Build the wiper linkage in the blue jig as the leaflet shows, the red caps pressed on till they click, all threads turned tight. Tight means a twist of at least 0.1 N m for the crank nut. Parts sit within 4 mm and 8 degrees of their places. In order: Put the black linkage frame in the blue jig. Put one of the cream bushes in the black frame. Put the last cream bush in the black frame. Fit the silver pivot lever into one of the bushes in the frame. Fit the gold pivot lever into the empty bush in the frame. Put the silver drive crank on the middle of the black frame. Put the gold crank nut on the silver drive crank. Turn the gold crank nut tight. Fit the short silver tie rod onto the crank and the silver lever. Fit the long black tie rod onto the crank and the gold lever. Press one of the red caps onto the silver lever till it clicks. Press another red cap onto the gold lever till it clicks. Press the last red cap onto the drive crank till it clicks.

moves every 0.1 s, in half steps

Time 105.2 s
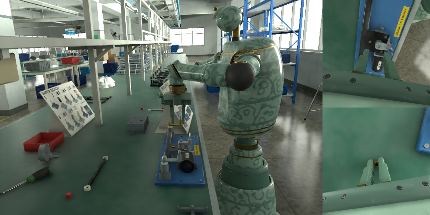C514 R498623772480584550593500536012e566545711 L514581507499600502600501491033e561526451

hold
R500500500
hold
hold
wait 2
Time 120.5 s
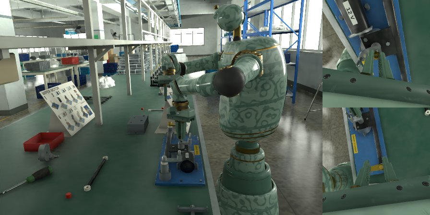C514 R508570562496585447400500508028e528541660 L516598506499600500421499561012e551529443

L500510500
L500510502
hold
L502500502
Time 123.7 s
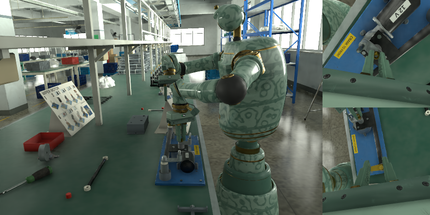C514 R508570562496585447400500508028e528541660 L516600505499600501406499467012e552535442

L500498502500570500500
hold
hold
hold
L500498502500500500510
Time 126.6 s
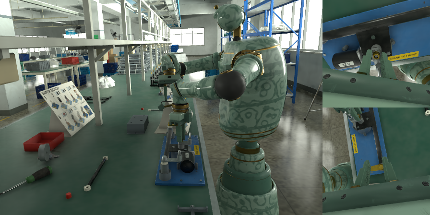C514 R508570562496585447400500508028e528541660 L516600505499600500541500591021e551531443

L502500500502382500500
L500500500502382500500
L500500500500380498500
L500498500500408498479
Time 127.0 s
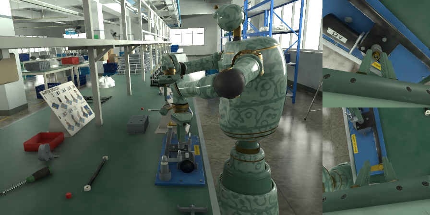C514 R508570562496585447400500508028e528541660 L516600505499600500457499590021e550530443

L502498500500454500500
hold
hold
L502498502500526500500
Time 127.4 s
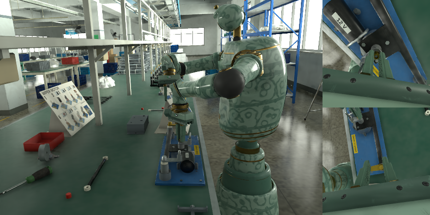C514 R508570562496585447400500508028e528541660 L516600505499600500439499579012e550530443

L502498502500572500500
L502500502500608500500
L502500500500618500500
L502500500500618500500
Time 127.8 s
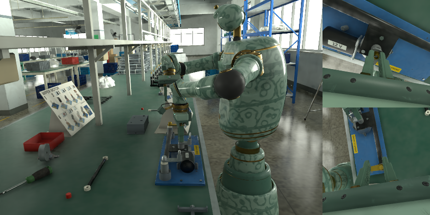C514 R508570562496585447400500508028e528541660 L516600505499600501501499600012e551531443

L502500500500620500500e500498500
L502500500500620500500
L502498500498618500500
L502498500498618500500
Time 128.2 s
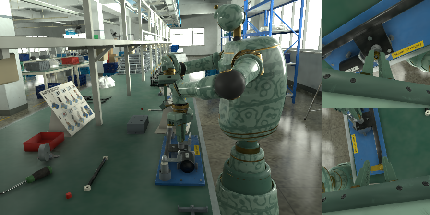C514 R508570562496585447400500508028e528541660 L516600506499600501578500563012e551531443

L502498500500620500500
L502498500500620502500
L500498500500618502500
L500498500500620500500
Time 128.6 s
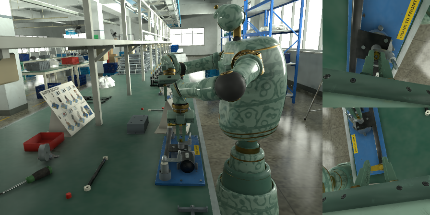C514 R508570562496585447400500508028e528541660 L516600506499600501598501481012e551533443

L500500500500620500500
L500500500500618502500e500498500
L500500500500618502500
L500500500500620502500
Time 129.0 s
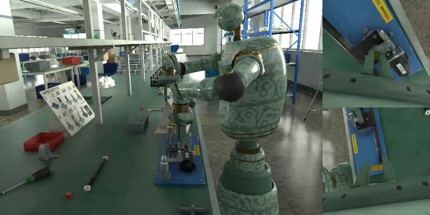C514 R508570562496585447400500508028e528541660 L517600506499600501548501412012e551533443

L500500500500620500500
L500500500500620500500
L500500500500620502500
L500500502500618502500
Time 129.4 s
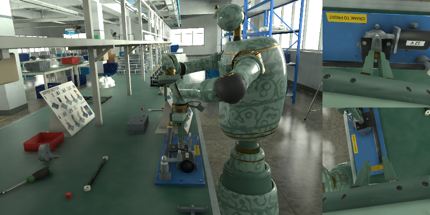C514 R508570562496585447400500508028e528541660 L517600505499600501463500407012e552534442

L500500502500618502500
L500500502500620500500
L500498502500620500500
L500498502500594500500e500498498
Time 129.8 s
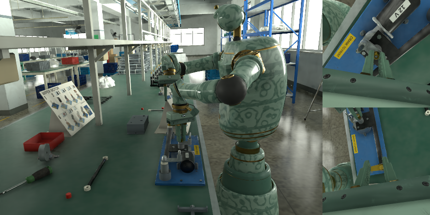C514 R508570562496585447400500508028e528541660 L516600505499600501405499468012e552535442

L500498502500548502500
hold
L500498502500500500500
hold
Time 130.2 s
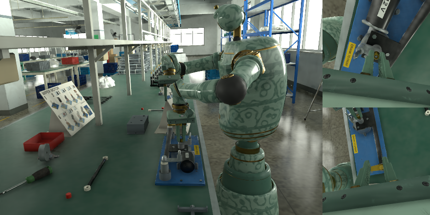C514 R508570562496585447400500508028e528541660 L516600505499600500401499489012e552535443

hold
L500498502500498500510
L500498502500498500509
hold
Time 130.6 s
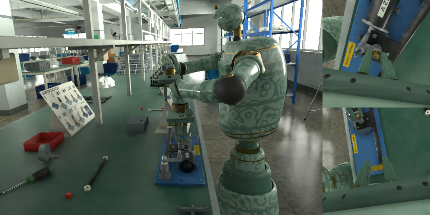C514 R508570562496585447400500508028e528541660 L516600506499600500401499489021e552535443

L502500500
L502500500500474500500
L502500500500428500500
L500500500500394500500
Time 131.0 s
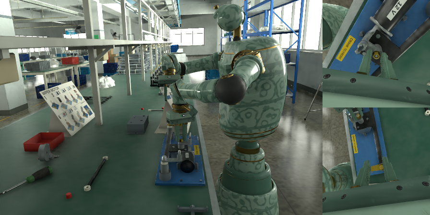C514 R508570562496585447400500508028e528541660 L516600506499600500410499456021e552535443

L500500500500382500500
L502498500500382500500
L502498500500382502500
L500498500500382502500
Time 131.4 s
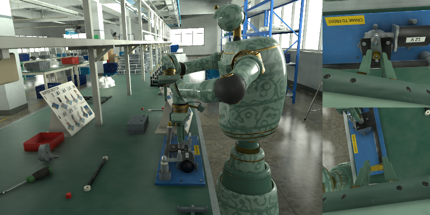C514 R508570562496585447400500508028e528541660 L516600506499600500475500403021e551534443

L500500500502380500500e498492502
L502500500502380500500
L502498500500382500500
L502498500500382500500
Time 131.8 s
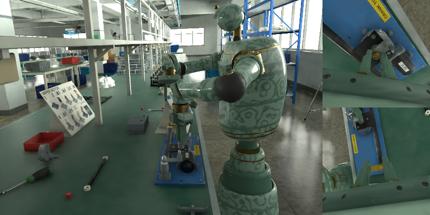C514 R508570562496585447400500508028e528541660 L516600506499600500559501419021e551533443

L500500500500382500500
L500500500502382500500
L500498500502382500500
L502498500500380498500e494490503
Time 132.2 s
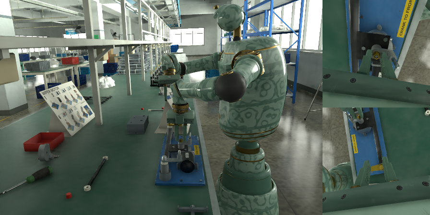C514 R508570562496585447400500508028e528541660 L516600506499600501600502493021e551533442

L502500500500380498500
L500500500500380500500
L500500500500382500500
L502498500500382500500
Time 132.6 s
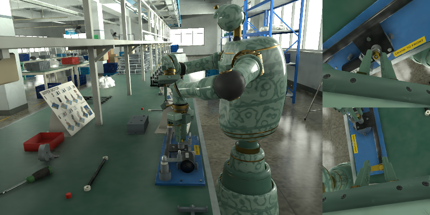C514 R508570562496585447400500508028e528541660 L516600506499600500569500572021e551531443

L502498500502382500500
L500498500502382500500
L500500500500382500500
L502500500500380500500
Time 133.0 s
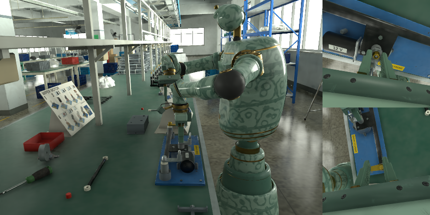C514 R508570562496585447400500508028e528541660 L516600505499600500490500599021e551531443

L502500500500380500500
L500498500502406500479e498490502
L500498500502454500500
hold
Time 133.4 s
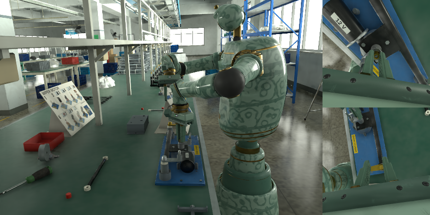C514 R508570562496585447400500508028e528541660 L516600506499600501440499580012e550530443

hold
L500498500500526500500
L500498500498572500500
L500498500498606500500
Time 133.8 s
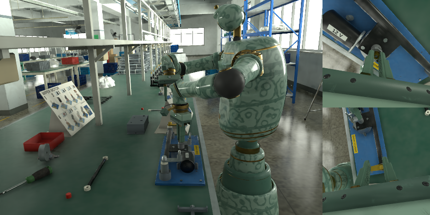C514 R508570562496585447400500508028e528541660 L516600506499600500470499596012e550530443

L500498500500618500500
L500498500500620500500
L500498500500618502500
L500498500500618502500
